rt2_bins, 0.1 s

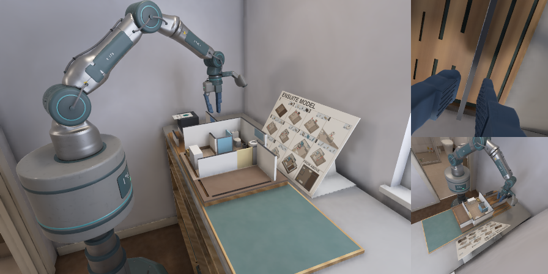R 572 367 168, 0 -2 -100, 98 22 0, 24. Base. Camera 432 -831 562, 5 91 -41, 99 -9 -7

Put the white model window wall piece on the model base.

0 126 133 122 128 128 128 188 128 128 128
